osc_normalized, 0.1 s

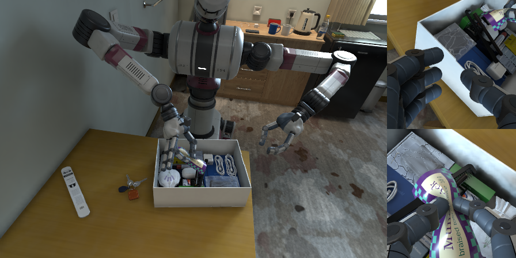R 613 12 144, 45 53 -72, 80 -60 6, 3, tips 0 -12 145, 23 101 131, 0 9 147, -23 97 134. L 540 279 184, 54 -63 -56, -61 -75 26, 19, tips 0 19 145, 23 -17 146, 0 -18 147, -23 -17 147. Camera 1181 72 726, -78 -7 -62, -14 99 6

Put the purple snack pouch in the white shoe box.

[-0.025, 0.035, -0.073, 0.020, -0.006, -0.008, 0.99, 0.000, 0.000, 0.000, 0.000, 0.000, 0.000, 0.000, 0.000, 0.000, 0.000, 0.000, 0.000, 0.000, 0.001, 0.000, 0.000, 0.000, 0.000, 0.69, 0.000, 0.000, 0.000, 0.000, 0.000, 0.000, 0.000, 0.000, 0.000, 0.000, 0.000, 0.000]
